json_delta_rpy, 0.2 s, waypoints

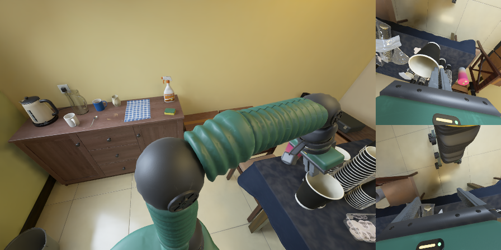R 398 -209 1125, 0 -1 -100, 0 100 -1, 110. L 481 253 1252, 46 -8 -88, -1 100 -9, 5. Base. Head 77 41. Camera 55 91 1664, 16 73 -66, 98 -22 0

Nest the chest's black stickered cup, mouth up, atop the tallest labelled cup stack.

{"right": {"position": {"x": -2.6, "y": -4.5, "z": 0.0}, "rotation": {"roll": 0.2, "pitch": -0.1, "yaw": 0.0}}, "left": {"position": {"x": -2.8, "y": -5.0, "z": 2.4}, "rotation": {"roll": 0.2, "pitch": -0.1, "yaw": 0.1}, "grip": 0.00}, "base": {"forward": 6.1, "left": 2.2, "turn_left": 0.0}}
